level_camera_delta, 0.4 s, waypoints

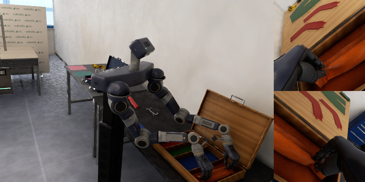R 474 892 1033, 5 100 2, 57 -1 -82, 1, tips 12 35 125, 23 49 125, 4 52 126, -13 47 122, -28 49 109. L 648 891 1130, -4 100 -3, -42 0 91, 0, tips 17 -37 125, 22 -52 126, 4 -49 126, -12 -47 122, -27 -49 109. Base. Camera 1799, 3 35 94, 100 -8 0

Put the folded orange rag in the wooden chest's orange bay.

R498509505500500500499t506523491i496489495m500493497r500500500l500501500 L498510505499500501500t500476490i499513495m501506497r500500500l500500500 B500500500
